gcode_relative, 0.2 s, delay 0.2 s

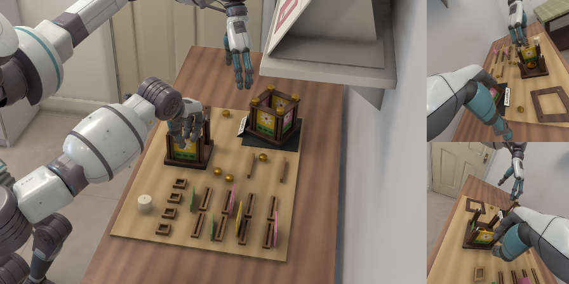R 674 185 137, -1 6 -100, 9 99 6, 16, tips 21 40 153, 33 76 154, 9 76 155. L 652 513 166, 0 -2 -100, -72 70 -1, 119, tips 21 14 152, 30 -130 154, 6 -130 154. Base. Camera 1351 -858 1114, -39 68 -62, 87 49 0

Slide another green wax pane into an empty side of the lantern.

T1 G91 G1 X13.0 Y-17.0 Z-6.3 A-0.4 B-0.1 C-7.8 S15.5
